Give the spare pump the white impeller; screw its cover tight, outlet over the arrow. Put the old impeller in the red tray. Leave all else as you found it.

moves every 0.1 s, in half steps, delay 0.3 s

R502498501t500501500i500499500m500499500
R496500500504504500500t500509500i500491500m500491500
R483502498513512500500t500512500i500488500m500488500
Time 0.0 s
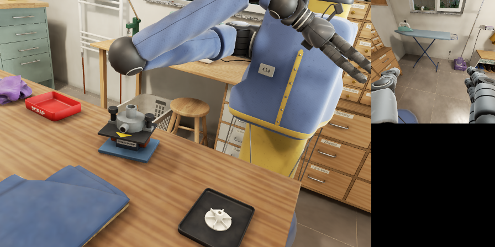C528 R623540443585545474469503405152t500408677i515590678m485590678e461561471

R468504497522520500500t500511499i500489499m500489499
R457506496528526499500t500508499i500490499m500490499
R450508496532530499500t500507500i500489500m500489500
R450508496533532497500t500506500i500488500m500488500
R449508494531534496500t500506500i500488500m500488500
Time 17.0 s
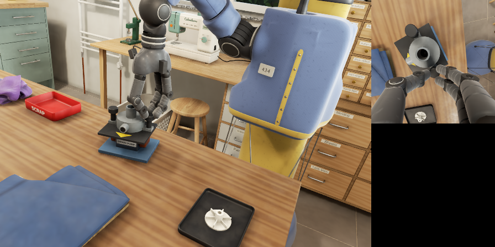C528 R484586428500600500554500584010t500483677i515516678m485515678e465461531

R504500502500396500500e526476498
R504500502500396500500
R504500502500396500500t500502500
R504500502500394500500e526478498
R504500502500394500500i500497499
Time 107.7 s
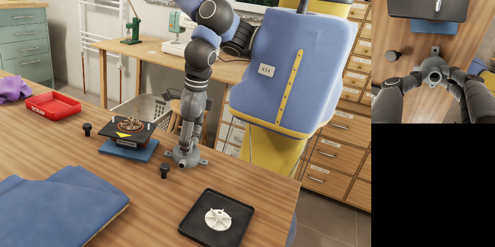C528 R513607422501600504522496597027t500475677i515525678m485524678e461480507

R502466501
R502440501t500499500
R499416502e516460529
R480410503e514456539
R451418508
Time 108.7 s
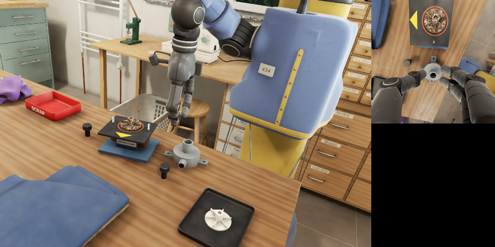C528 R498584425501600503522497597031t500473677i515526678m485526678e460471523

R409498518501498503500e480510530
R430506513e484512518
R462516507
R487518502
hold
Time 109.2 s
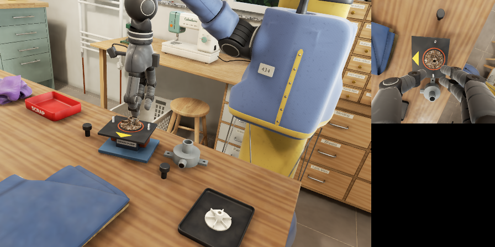C528 R473584430502600503521496598031t500473677i515526678m485526678e455473533

hold
hold
hold
hold
R502504501t500505500i500495500m500495500
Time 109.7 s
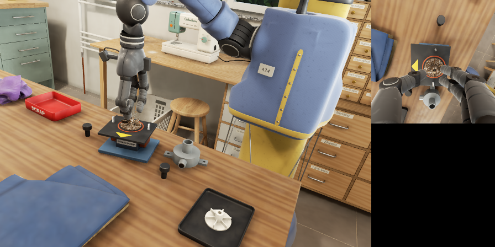C528 R471587430501600504521496598031t500473677i515526678m485526678e454474533

R502510501500502500500
R500514500t500505500i500495500m500495500
R500512500t500501500i500499500m500499500
R502512501t500504499i500497499m500497499
R504512502t500502500i500497500m500497500
R504512502t500505499i500496499m500496499
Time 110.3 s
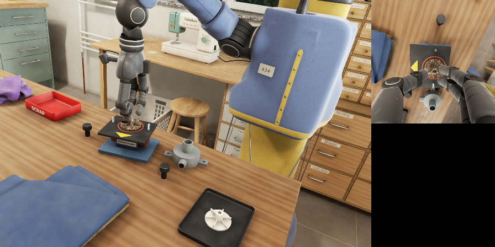C528 R470590430501600504522496597021t500478677i515521678m485521678e453476532

R502510501t500509497i500493498m500493498
R502508501t500501500i500499500m500499500
R502504501t500497501i500501501m500502501
R504502502t500494502
Rt500497501i500502501m500503501
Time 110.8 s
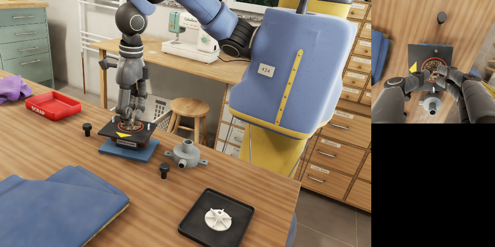C528 R470593430501600504522496597009t500485675i515516677m485516677e452477531

hold
hold
R502502501t500505500i500497501m500497501
hold
Rt500505500i500500501m500502501
Rt500505500i500502500
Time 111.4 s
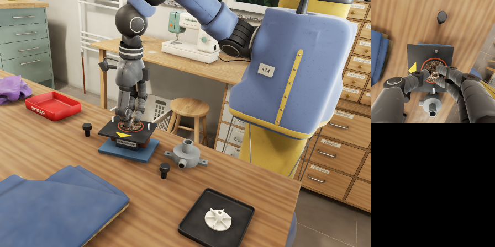C528 R470594430501600504522496597013t500481677i515516678m485516677e452478531

R503504499t500504498i500497499m500497499
Rt500511494i500489496m500489496
R504502502t500518490i500482493m500482493
Rt500520490i500482493m500482493
hold
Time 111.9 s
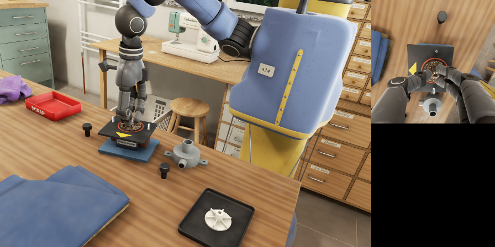C528 R470594430501600504522496597007t500486676i515515678m485515678e452478531

hold
R502494501
R502492501
R503488499
R504484500
R504480500
R502476501
R502472501
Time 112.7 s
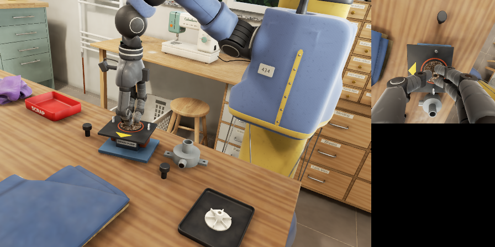C528 R470594430501600504522496597003t500487675i515512677m485513677e452478531

R502464501e510486503
R498454504e511480508
R488448510e508482515
R457468527e494496533
R427490545e481508549
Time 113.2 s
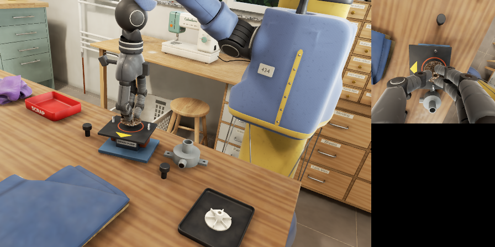C528 R470588430501600504522496597003t500487675i515512677m485513677e454474533

R409502556e475514557
R406500559e475516557
R406498559e477516556
R406498559e479516552
R406500559e482518547
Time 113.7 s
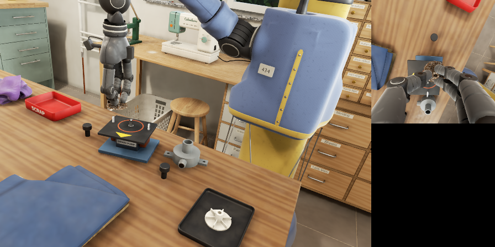C528 R453583440502600503522496597003t500487675i515512677m485513677e450475547

R404500558e483518545
R404500558e485518542
R406500559e486516536
R406500559e488516532
R407498557e488516527
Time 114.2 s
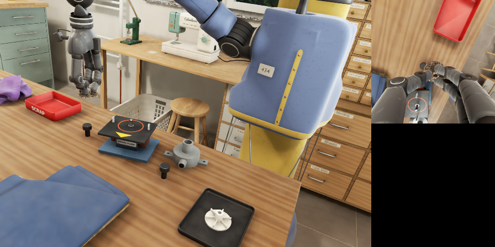C528 R428584456502600503522497597003t500487675i515512677m485513677e445479561

R406502559e484524526
R409512556e480534521
R429536544e475544514
R454558528
R479556514
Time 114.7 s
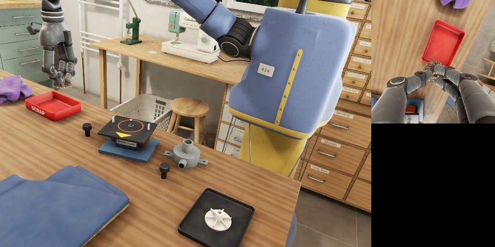C528 R402585472502600503522497598003t500487675i515512677m485513677e442484570

R497540505
R504516500
R504502500
hold
hold
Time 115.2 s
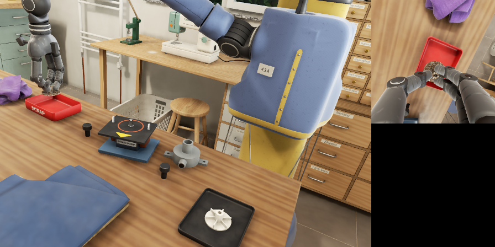C528 R393598477501600504522496597003t500487675i515512677m485513677e438491572

hold
R502512501t500516493i500488495m500488495
R502526501t500513494i500490496m500490496
R500540500t500511496i500492497m500492497
R500544500t500509496i500493497m500493497
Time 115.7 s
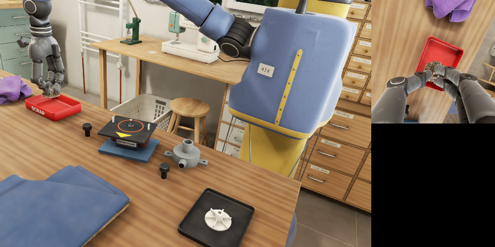C528 R393599477501600503522496597003t500487675i515512677m485513677e437492572

R502540501t500507497i500495498m500495498
R502528501t500505498i500497499m500496499
R503512499m500496499
Rt500504498
Rm500496498
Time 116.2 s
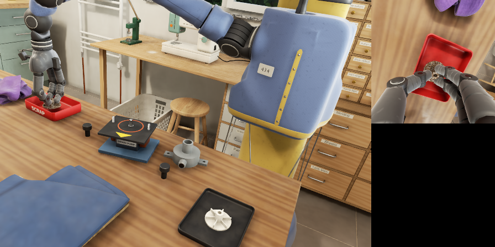C528 R392610477501600504522496597005t500486676i515513678m485513678e435497571

hold
Ri500497499m500497499
R502500501
R502504501
R504506502t500504499
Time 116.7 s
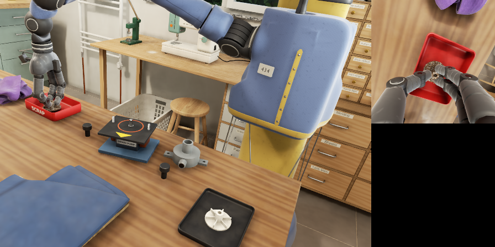C528 R392610477501600504522496597006t500485676i515513678m485514677e435497571

R504506502e492518498
R503506499e489526499
R503504499e488528501
R502500501
hold
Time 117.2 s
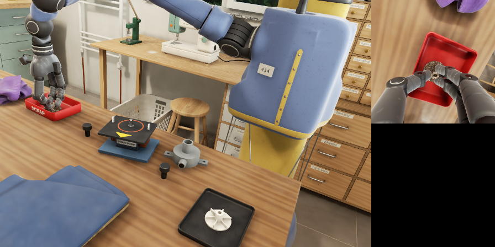C528 R392613477501600504522496597006t500485676i515513678m485514678e433500572

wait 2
Rt500496500i500503500m500503500
Rt500497499
Rt500497499
Rt500497500i500503500m500503500
Rt500498501
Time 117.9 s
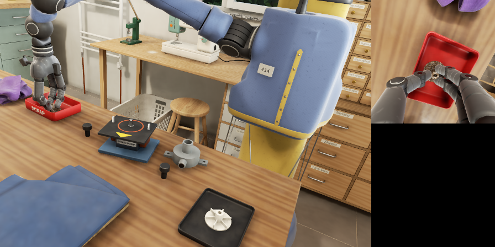C528 R392613477501600504522496597008t500484676i515514678m485515678e433502572

Rt500499501i500503500
Ri500503499
hold
hold
hold
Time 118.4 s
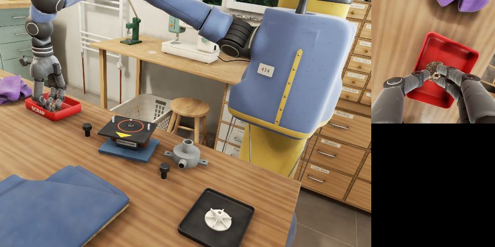C528 R392613477501600504522496597015t500481676i515518678m485518678e433502572

Rt500499500i500503499m500498500
Ri500505500m500497500
Ri500506501
Ri500506501m500497500
Ri500507502m500498501
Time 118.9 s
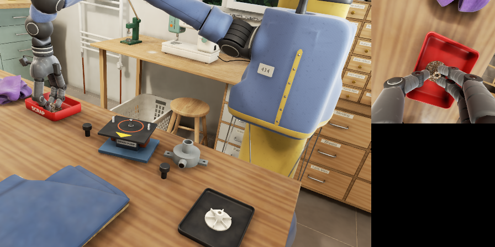C528 R392613477501600504522496597016t500480676i515521676m485517678e433502572

Ri500507502
Ri500507501m500499500
Rt500501501i500506502m500500499
hold
hold
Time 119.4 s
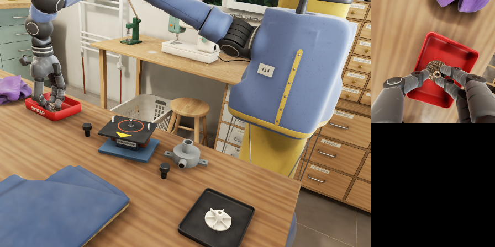C528 R392613477501600504522496597019t500480676i515528678m485516679e433502572

Rt500499500i500506501m500500499
Rt500497499i500507501
hold
Rt500496500i500507501m500498500
Ri500507501
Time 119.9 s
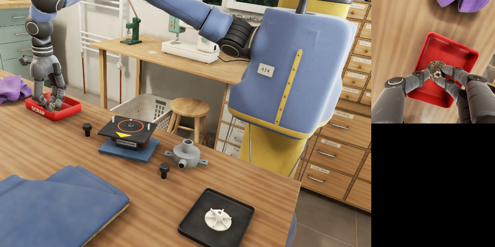C528 R392613477501600503522497597021t500481677i515532679m485517678e433502572

Ri500507501m500497501
Rt500501502i500507501
hold
Rt500504500i500504499m500502499
Rt500504499i500504499m500503499
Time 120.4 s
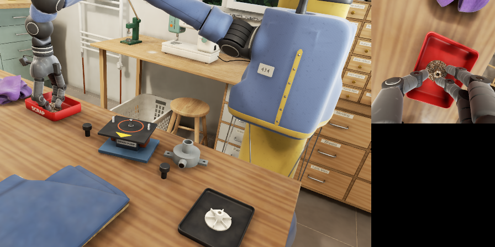C528 R392613477501600504522496597028t500478676i515541680m485515678e433502572

Ri500504499
Ri500505499m500501500
Rt500499500i500505500
Rt500496500i500505499m500499500
Rt500495500i500505499
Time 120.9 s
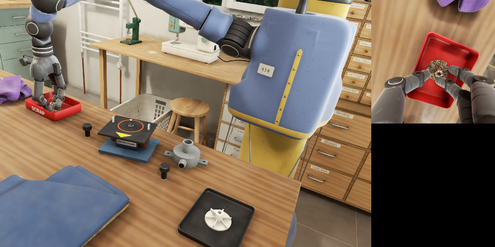C528 R392613477501600503522496597027t500482676i515547680m485517678e433502572

R503494499i500496498m500504500
R503474499i500489499
R504446500i500489499
R504414502i500488500
R504390500i500488500e519456494
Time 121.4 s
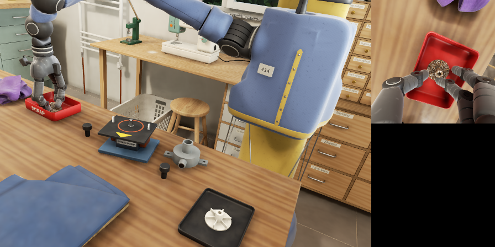C528 R392613477501600504522496597034t500478676i515551678m485519678e433501572

R507376495498502504500i500488500e524448497
R517374489494500508500i500488500e527446509
R543392473482498518500i500488500e522466548
R569416455471498530500t500501500i500501500m500499500e514490577
R590448441461496540500t500504499i500501499m500497499e501518589
